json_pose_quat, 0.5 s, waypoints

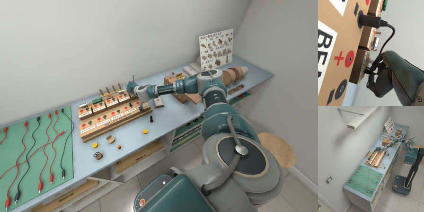R 680 -247 871, 62 -56 -54, 68 73 3, 2, tips 15 36 105, 18 61 109, 7 45 63, -10 43 56, -22 41 51. Base. Head -36 52. Camera 116 -48 1396, 50 -36 -79, -58 -81 0
{"arm": {"position": [0.680, -0.247, 0.871], "rotation": [0.450, 0.328, 0.814, -0.165], "gripper": 0.002, "thumb": [0.015, 0.036, 0.105], "index": [0.018, 0.061, 0.109], "middle": [0.007, 0.045, 0.063], "ring": [-0.010, 0.043, 0.056], "little": [-0.022, 0.041, 0.051]}, "base": [0.000, 0.000, 0.000], "head": [-0.621, 0.901]}

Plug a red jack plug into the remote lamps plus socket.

{"arm": {"position": [0.654, -0.215, 0.941], "rotation": [0.410, 0.315, 0.841, -0.158], "gripper": 0.034, "thumb": [0.014, 0.013, 0.114], "index": [0.015, 0.084, 0.117], "middle": [0.007, 0.043, 0.073], "ring": [-0.010, 0.040, 0.064], "little": [-0.021, 0.039, 0.056]}, "head": [-0.622, 0.902]}
